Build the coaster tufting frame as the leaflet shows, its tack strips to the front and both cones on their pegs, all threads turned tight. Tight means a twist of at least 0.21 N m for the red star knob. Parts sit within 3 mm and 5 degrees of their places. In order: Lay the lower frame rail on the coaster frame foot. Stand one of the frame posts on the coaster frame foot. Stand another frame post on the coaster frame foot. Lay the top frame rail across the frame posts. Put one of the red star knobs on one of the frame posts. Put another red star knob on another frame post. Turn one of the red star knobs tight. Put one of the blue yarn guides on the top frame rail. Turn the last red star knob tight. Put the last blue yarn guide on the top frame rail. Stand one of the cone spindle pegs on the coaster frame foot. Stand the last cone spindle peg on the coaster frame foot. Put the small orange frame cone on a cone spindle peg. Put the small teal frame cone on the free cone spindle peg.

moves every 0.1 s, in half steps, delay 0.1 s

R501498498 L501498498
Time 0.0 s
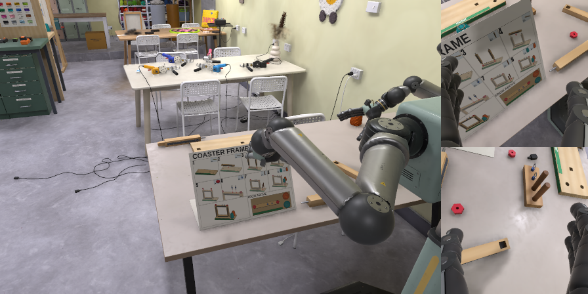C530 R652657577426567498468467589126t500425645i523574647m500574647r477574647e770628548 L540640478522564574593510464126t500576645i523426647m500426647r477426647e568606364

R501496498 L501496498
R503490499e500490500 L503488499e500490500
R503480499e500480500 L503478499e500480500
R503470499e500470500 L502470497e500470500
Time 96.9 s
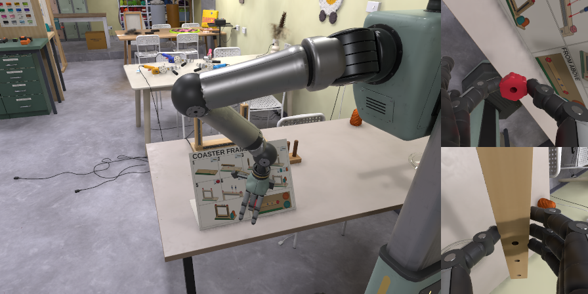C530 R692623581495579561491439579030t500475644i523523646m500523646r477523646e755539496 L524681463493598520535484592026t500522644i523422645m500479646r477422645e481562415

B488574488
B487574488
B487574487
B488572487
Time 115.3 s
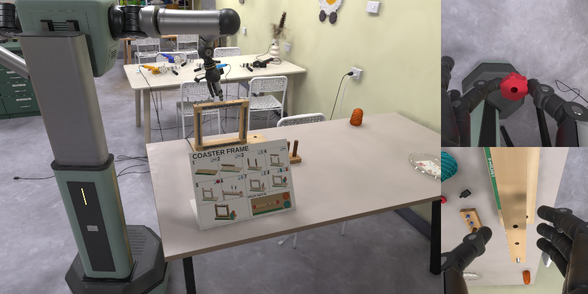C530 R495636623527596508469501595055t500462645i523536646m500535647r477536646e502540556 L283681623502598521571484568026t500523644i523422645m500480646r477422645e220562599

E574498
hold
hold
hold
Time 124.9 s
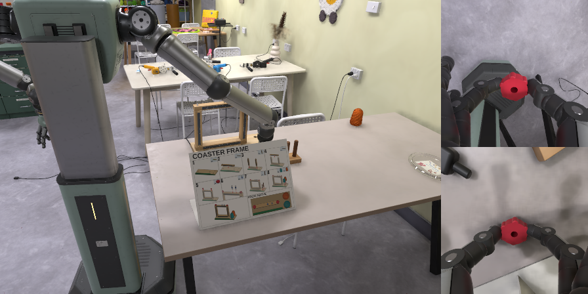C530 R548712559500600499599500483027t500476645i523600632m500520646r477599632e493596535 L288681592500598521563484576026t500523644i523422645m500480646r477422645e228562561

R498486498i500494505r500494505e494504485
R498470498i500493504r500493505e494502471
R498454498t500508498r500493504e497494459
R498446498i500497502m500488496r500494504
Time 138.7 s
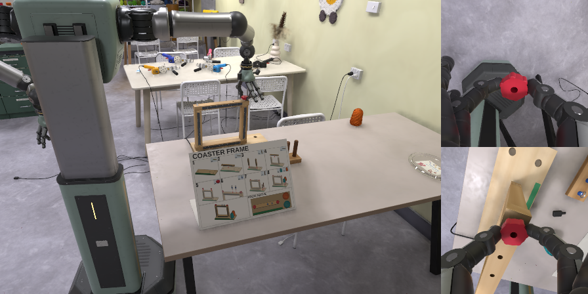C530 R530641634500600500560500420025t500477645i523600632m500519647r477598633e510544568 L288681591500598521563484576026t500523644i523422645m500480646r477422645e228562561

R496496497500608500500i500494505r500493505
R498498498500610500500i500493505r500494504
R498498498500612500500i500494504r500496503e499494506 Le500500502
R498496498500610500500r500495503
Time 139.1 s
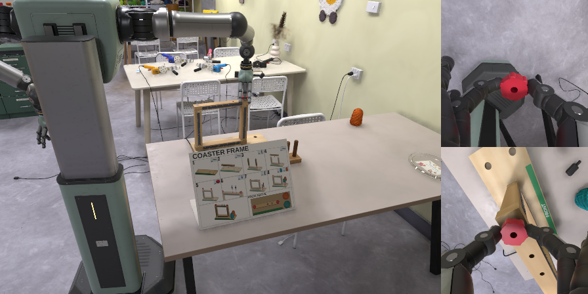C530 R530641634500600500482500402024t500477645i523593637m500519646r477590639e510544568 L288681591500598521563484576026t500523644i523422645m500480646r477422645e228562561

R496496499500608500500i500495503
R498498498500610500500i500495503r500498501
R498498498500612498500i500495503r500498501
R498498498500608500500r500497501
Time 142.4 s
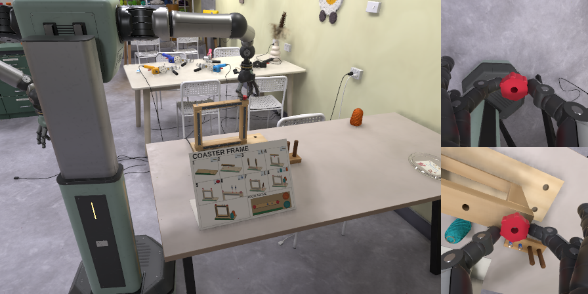C530 R530641634500600500566500575034t500473645i523582643m500524647r477581643e510545568 L288681591500598521563484576026t500523644i523422645m500480646r477422645e228562561

R498496498500388500500i500513491m500502500r500512492
R498498500500390500500i500510492r500511492
R498498498500390500500i500507494r500509493
R498498498500388500500i500503497
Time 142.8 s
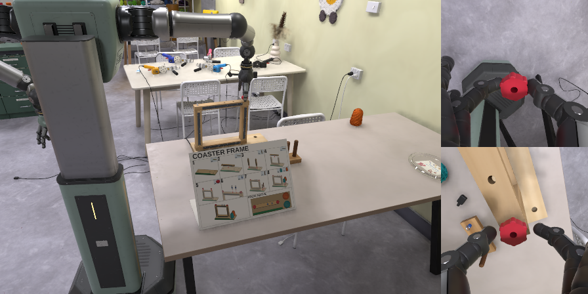C530 R530641634500600500490500599045t500468645i523599632m500531647r477597634e510545569 L288681591500598521563484576026t500523644i523422645m500480646r477422645e228562561

R499498496502390500500i500504496
R496498497502392500500
R498496498500390500500
R498496498500390500500
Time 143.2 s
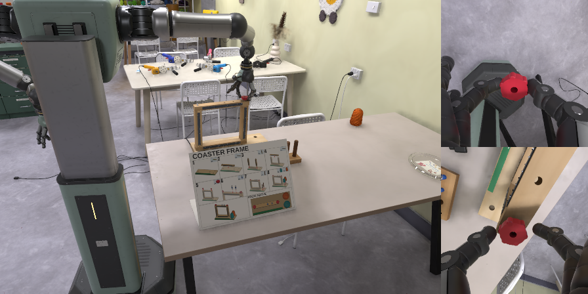C530 R530641634500600500419500559044t500468645i523599633m500530647r477602630e510545568 L288681591500598521563484576026t500523644i523422645m500480646r477422645e228562561

R498498498500390500500e501492504
R499498496500390500500i500504496
R498496498502390500500
R499498496500390500500
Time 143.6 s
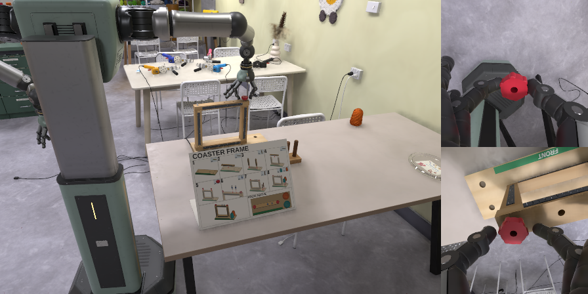C530 R530641634500600499402500479044t500468645i523598633m500530647r477602629e510544569 L288680592500598521563484576026t500523644i523422645m500480646r477422645e228562561

R498498498500390500500
R498498498500390500500i500504496
R498498498502390500500
R498498498502390500500
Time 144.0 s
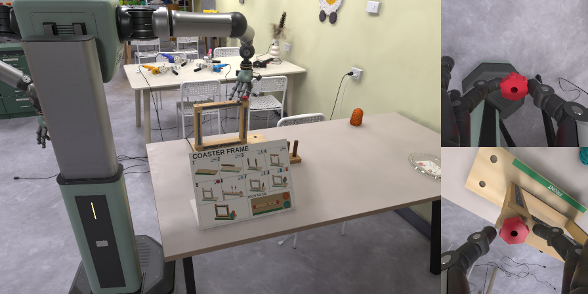C530 R530641634500600499449499414044t500468645i523598633m500530647r477602629e510544569 L288681591500598521563484576026t500523644i523422645m500480646r477422645e228562561

R501498496500388500500
R500496498500390500500i500504496
R498496498500392500500
R498498498502390500500
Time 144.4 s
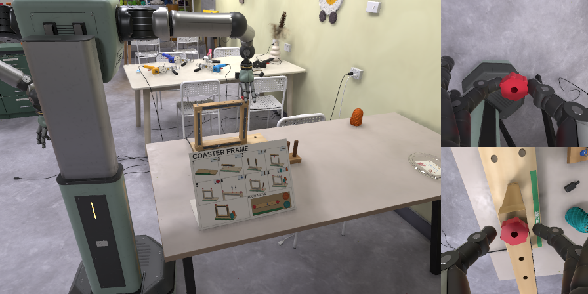C530 R530641634500600500530500405044t500468645i523598633m500530647r477602629e510544569 L288681591500598521563484576026t500523644i523422645m500480646r477422645e228562561

R498498498502390500500
R498498498500400500500i500504496
R498496498500436500500
R498496500500476500500
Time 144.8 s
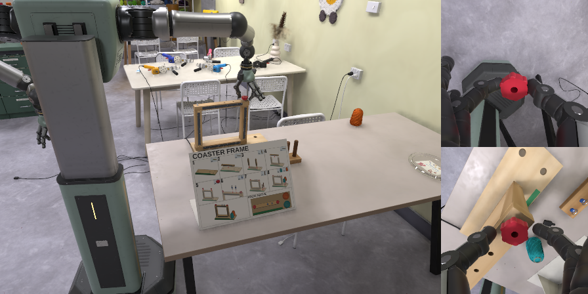C530 R530641634500600500589500455044t500468645i523598633m500530647r477602629e510544568 L288681591500598521563484576026t500523644i523422645m500480646r477422645e228562561

hold
R498498498i500504496
hold
hold
hold
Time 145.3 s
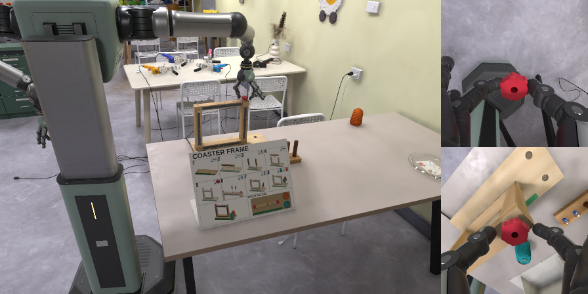C530 R530641634500600500594500465044t500468645i523597634m500530647r477602629e510544569 L288681591500598521563484576026t500523644i523422645m500480646r477422645e228562561

R499498496i500504497
hold
hold
Ri500504496
hold
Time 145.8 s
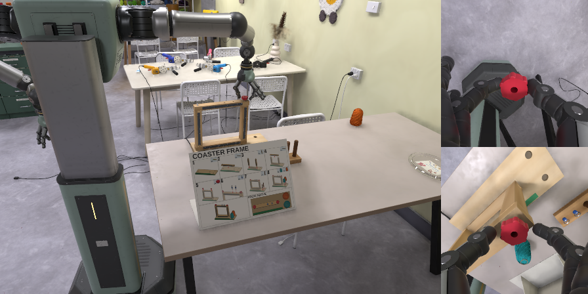C530 R530641634500600500594500465044t500468645i523599632m500530647r477602629e510544568 L288681591500598521563484576026t500523644i523422645m500480646r477422645e228562561

Rt500503500m500496500
Rt500507500m500493500
Rt500510500m500490500
R498496498
R498496498502502500500t500504499i500503497m500494498r500499501
Rt500507498i500501499m500488496r500495504
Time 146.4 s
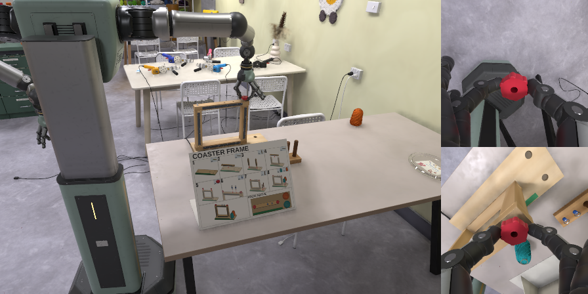C530 R530641634500600500594500465029t500475645i523598633m500523647r477602629e510544568 L288681591500598521563484576026t500523644i523422645m500480646r477422645e228562561

R498498498500526500500t500511496i500498502m500482493r500494505
R498496498500570500500i500495504r500494505
R496496497500598498500t500512496i500495504m500483494r500494505
R496496497500608498500i500495504r500494505
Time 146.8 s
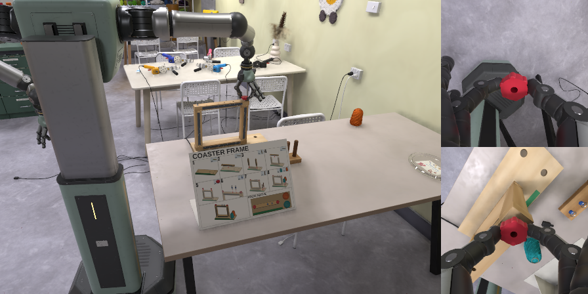C530 R530641634500600500582500443026t500476644i523596635m500520646r477597634e510544568 L288680591500598521563484576026t500523644i523422645m500480646r477422645e228562561

R496496497500612500500i500496503r500493505
R498496498500612500500i500497502
R498496498500610500500
R496496497500610500500r500497502
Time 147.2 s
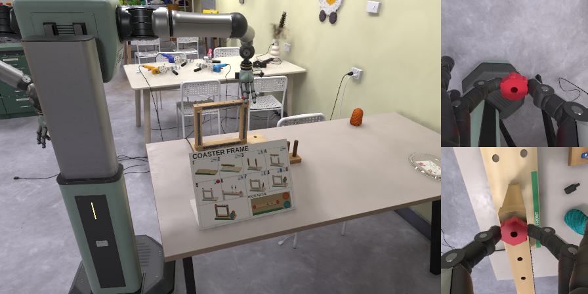C530 R530641634501600500513500401026t500477644i523590639m500520646r477590640e510545568 L288680591500598521563484576026t500523644i523422645m500480646r477422645e228562561

R496496497500610500500i500499501r500497502
R496496497500608500500
R498496498500610500500
R498496498500610500500
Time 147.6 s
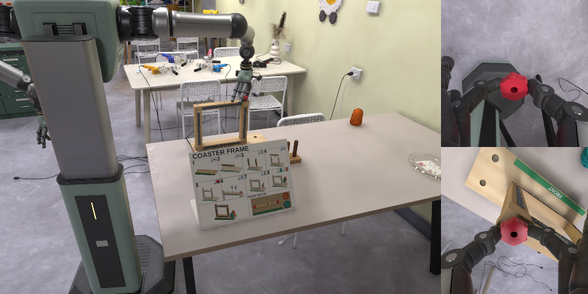C530 R530641634500600500436500423026t500477644i523589640m500520646r477586642e510545568 L288680591500598521563484576026t500523644i523422645m500480646r477422645e228562561

R498496498500610500500
R498496500500612500500
R496496499500612500500
R496496497500610500500
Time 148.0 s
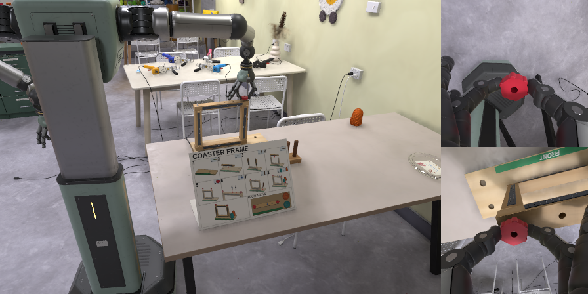C530 R530641634500600500400500496026t500477644i523587641m500520646r477586642e510546568 L288680591500598521563484576026t500523644i523422645m500480646r477422645e228562561

R498496498500608500500e501496504
R498496498500610500500
R498496500500610500500
R499498496500610500500
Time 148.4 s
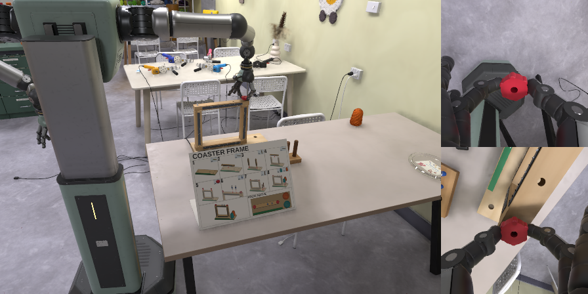C530 R530641634500600500430500571026t500477644i523587641m500520646r477586642e510545568 L288680591500598521563484576026t500523644i523422645m500480646r477422645e228562561

R499496496500612500500
R498496498500612500500
R498498498500608500500
R498496498500610500500
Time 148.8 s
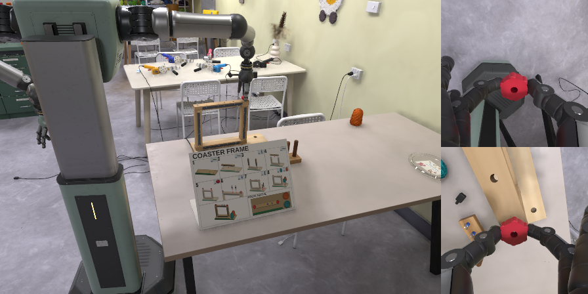C530 R530641634500600500506500600026t500477644i523587641m500520646r477586642e510546568 L288681591500598521563484576026t500523644i523422645m500480646r477422645e228562561

R499496496500612500500
R498496498500610500500
R498498498500608500500
R498496498500612500500
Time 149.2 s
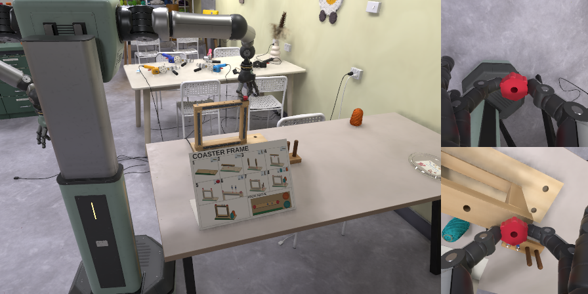C530 R530641634500600500578500563026t500477644i523587641m500520646r477586642e510546568 L288681591500598521563484576026t500523644i523422645m500479646r477422645e228562561

R499496496500588500500
R498498498500540500500
hold
hold
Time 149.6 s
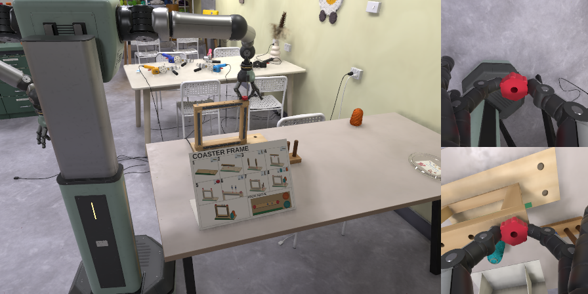C530 R530641634500600501600500508026t500477644i523587641m500520646r477586642e510546568 L288681591500598521563484576026t500523644i523422645m500480646r477422645e228562561

Rt500509497m500487496
Rt500503499m500496499
Rt500499500i500501500m500501500
R498496498500490500500
R498496498500452500500t500499500
R498498498500412500500t500499500m500501500
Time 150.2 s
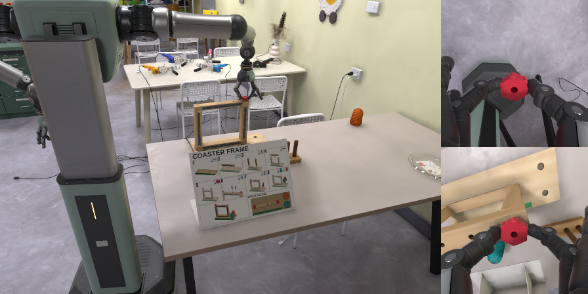C530 R530641634500600500599500511029t500475645i523587641m500522646r477586642e510546568 L288681591500598521563484576026t500523644i523422645m500480646r477422645e228562561

R498498498500396500500t500497500i500499501m500502500
R496498497500392500500t500493500i500505497m500507500r500505496
R496498497502388500500i500509493r500509494
R498498498502390500500t500496500i500511492m500505500r500510493
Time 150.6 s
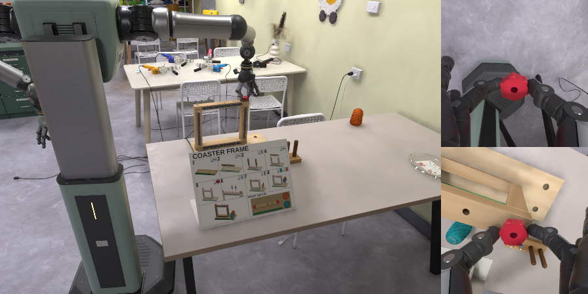C530 R530641634500600500567500574034t500473645i523589640m500525646r477586642e510547568 L288681591500598521563484576026t500523644i523422645m500480646r477422645e228562561

R499496496500392500500r500510492
R496496497500392500500i500506495
R498498498500390500500i500504497
R498498498500390500500i500504497r500504497
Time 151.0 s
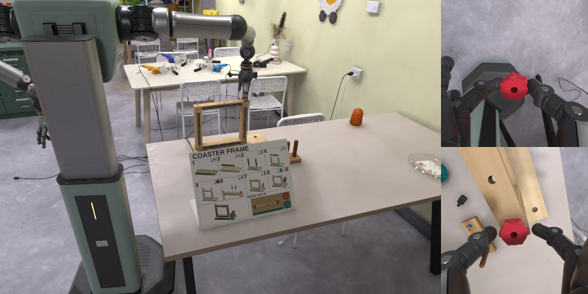C530 R530641634500600500490500599043t500469645i523597634m500529646r477596635e510546568 L288681591500598521563484576026t500523644i523422645m500480646r477422645e228562561

R498498498500390500500
R498498498502390500500i500504496
R499498496502390500500r500504496
R499496496500390500500i500504496r500504496
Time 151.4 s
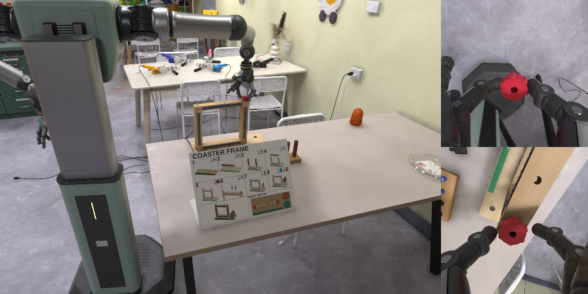C530 R530641634500600500420500560043t500469645i523599632m500529646r477599633e510547568 L288681591500598521563484576026t500523644i523422645m500480646r477422645e228562561

R496496497500388500500i500502498
R496498497500390500500r500502498
R499498496500392500500
R501498496500390500500
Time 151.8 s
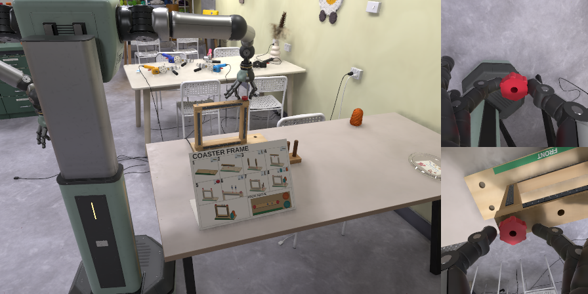C530 R530641634500600499402500481043t500469645i523598633m500529646r477598633e510547568 L288681591500598521563484576026t500523644i523422645m500480646r477422645e228562561

R500498498502390500500i500505495r500503498
R498498498502390500500e502492500
R499498496500390500500r500504497
R498496500502390500500r500504496
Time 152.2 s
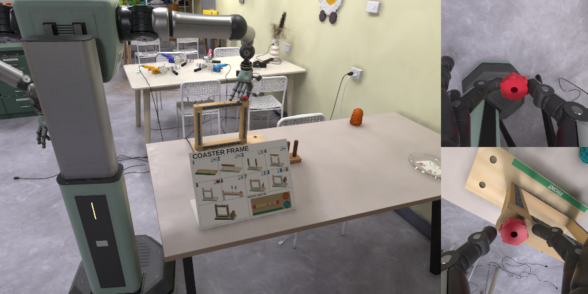C530 R530641634500600499448500415043t500469645i523598633m500529646r477599633e510546568 L288680591500598521563484576026t500523644i523422645m500480646r477422645e228562561

R498498498500390500500
R498496498500388500500r500503497
R498496500502392500500r500503498
R500498498502390500500
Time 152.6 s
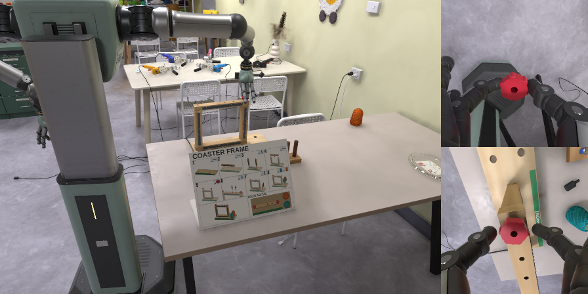C530 R530641634501600499528499404043t500469645i523598633m500529646r477599632e510546568 L288681591500598521563484576026t500523644i523422645m500480646r477422645e228562561

R500498498500390500500i500502498
R498498498500398500500
R498498498500436500500i500505496
R498498498
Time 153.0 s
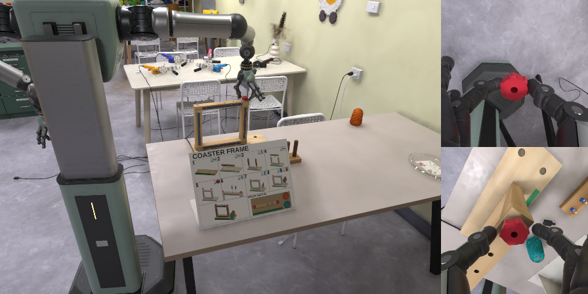C530 R530641634500600500589500454043t500469645i523597634m500529646r477602630e510546568 L288681591500598521563484576026t500523644i523422645m500480646r477422645e228562561

hold
hold
R498496498t500501500m500498500
Rt500505500m500495500
R499496496t500508500m500492500
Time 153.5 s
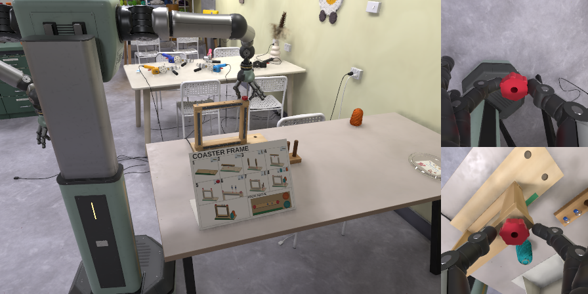C530 R530641634501600500593499463043t500469645i523601630m500529646r477602629e510546568 L288681591500598521563484576026t500523644i523422645m500480646r477422645e228562561

Rt500511500m500490500
R498496498502502500500t500502500m500497500
R498498498502510500500t500505499i500499501m500491498r500497503
R498498498500546500500t500509497i500496504m500485494r500494505
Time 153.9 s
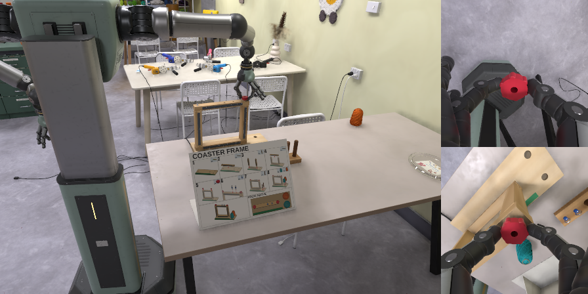C530 R530641634500600500593500462029t500476645i523602630m500522647r477602629e510545568 L288681591500598521563484576026t500523644i523422645m500480646r477422645e228562561

R498498498500588500500t500511496i500493506m500483493r500494505
R496498497500608500500t500513496i500492506m500483494r500494505
R496496497500610500500i500493505r500494505
R499496496498608500500i500494504r500493505
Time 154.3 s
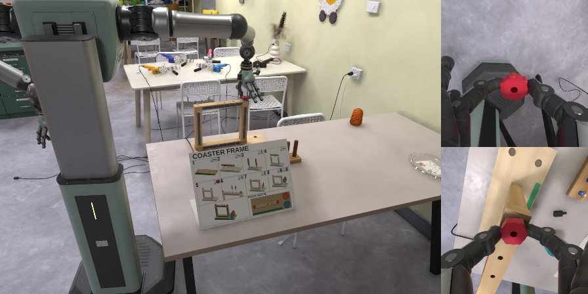C530 R530641634500600500559500419026t500477644i523596635m500520646r477597634e510546568 L288681591500598521563484576026t500523644i523422645m500480646r477422645e228562561

R498496498498610500500i500493504m500483494
R496498497500612498500i500493504
R496498497500610498500i500493504r500496503
R498496498500610500500i500493504r500495503
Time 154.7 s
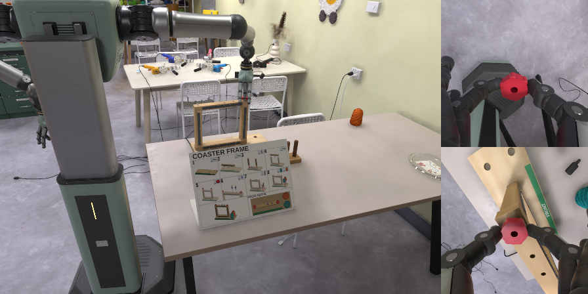C530 R530641634501600500480500402026t500477644i523587641m500521646r477590639e510546568 L288681592500598521563484576026t500523644i523422645m500480646r477422645e228562561

R498498498500610500500e501498506
R496498497500610500500i500496502r500499500
R496496499500612500500r500499500
R498498498500612500500r500498501
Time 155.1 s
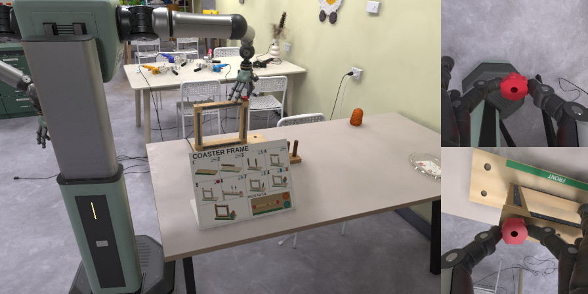C530 R530641634500600500414500448026t500477644i523581644m500521646r477585642e510546568 L288681591500598521563484576026t500523644i523422645m500480646r477422645e228562561

R498498498500610500500i500498500r500496502
R498498498500612500500
R498498498500610500500
R498498498500608500500r500497501
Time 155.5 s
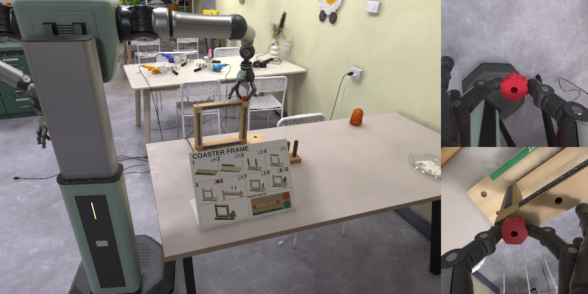C530 R530641634500600500405500530026t500477644i523578645m500521646r477582643e510546568 L288680591500598521563484576026t500523644i523422645m500480646r477422645e228562561

R498498498500610500500
R498498498500610500500
R498498498500612500500i500500501r500498501
R498498498500610500500
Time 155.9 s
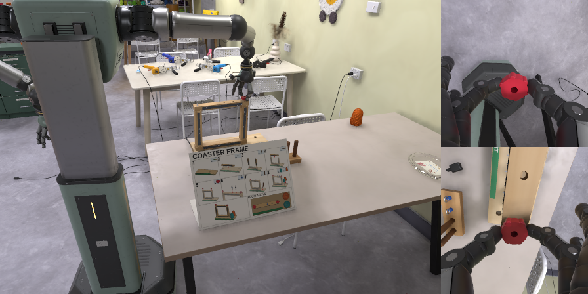C530 R530641634500600500458500591026t500477644i523578645m500521646r477579645e510547568 L288681591500598521563484576026t500523644i523422645m500480646r477422645e228562561

R498498498500608500500
R498498498500610500500
R500498498500610500500e501496504
R501498496500612500500
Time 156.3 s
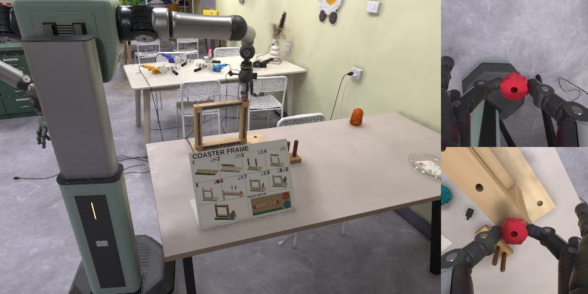C530 R530641634500600500538500593026t500477644i523578645m500521646r477578645e510547568 L288681591500598521563484576026t500523644i523422645m500480646r477422645e228562561

R498498498500610500500
R499498496498610500500
R498498498500602500500
R498498498500564500500
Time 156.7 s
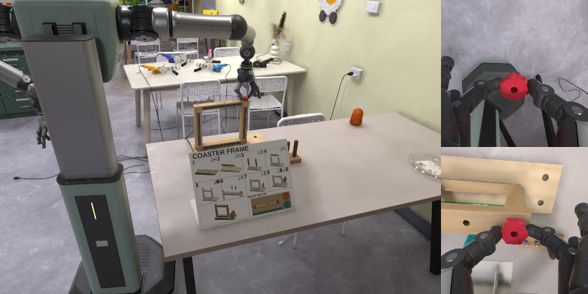C530 R530641634500600500594500534026t500477644i523578645m500521646r477578645e510547568 L288681591500598521563484576026t500523644i523422645m500480646r477422645e228562561

R498498498500522500500
R498498498
hold
Rt500508498m500487496
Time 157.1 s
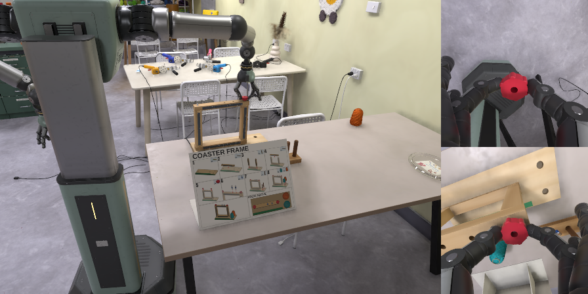C530 R530641634500600500600500506026t500477644i523578645m500521646r477577645e510547568 L288681591500598521563484576026t500523644i523422645m500480646r477422645e228562561

Rt500503499m500495499
R498498498500498500500t500499500m500501500
hold
R498498498500492500500t500499500m500501500
R498498498500454500500t500499500
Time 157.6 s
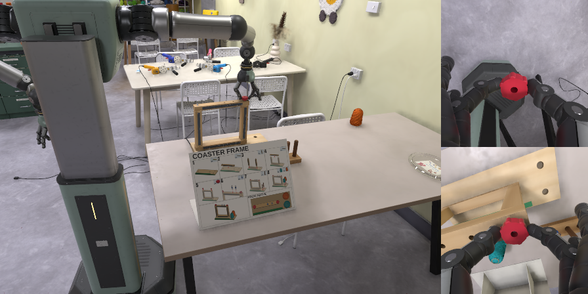C530 R530641634500600500600500507029t500476645i523578645m500522646r477577645e510547568 L288681591500598521563484576026t500523644i523422645m500480646r477422645e228562561

R498498498500414500500t500497500m500503500
R498498498502398500500t500493500i500508496m500507500r500508496
R498496498502394500500t500494500i500514492r500514492
R498496498500396500500i500517489m500505500r500514492
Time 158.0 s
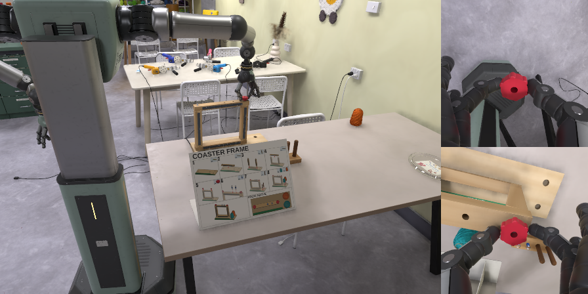C530 R530641634500600500576500565037t500472645i523582644m500526647r477581644e510547568 L288681591500598521563484576026t500523644i523422645m500480646r477422645e228562561

R496498499500396500500i500516489r500513491
R496498499500394500500i500512491r500511492
R498498498500392500500r500509493
R499498496500392500500i500503497r500506495
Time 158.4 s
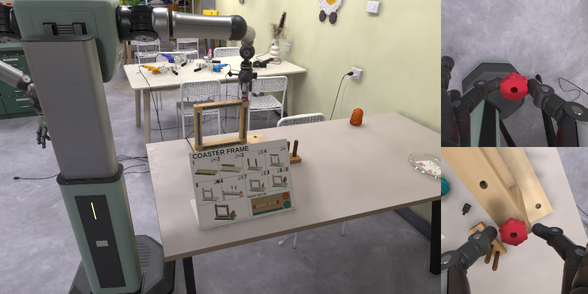C530 R530641634500600500506500600043t500469645i523601631m500530647r477597633e510547568 L288681591500598521563484576026t500523644i523422645m500480646r477422645e228562561

R499498496502394500500r500504497
R499496496502392500500i500503497
R496496497500394500500i500503497
R496498497500394500500i500503497
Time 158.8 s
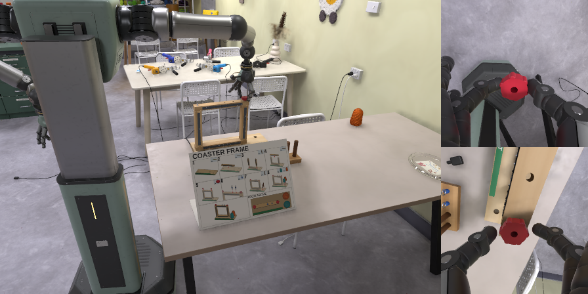C530 R530641634500600500432500574043t500469645i523599632m500530647r477603629e510547568 L288680591500598521563484576026t500523644i523422645m500480646r477422645e228562561

R498498498500392500500e499496504
R499498496500394500500i500503498
R498496498500394500500
R499498496500394500500i500504497
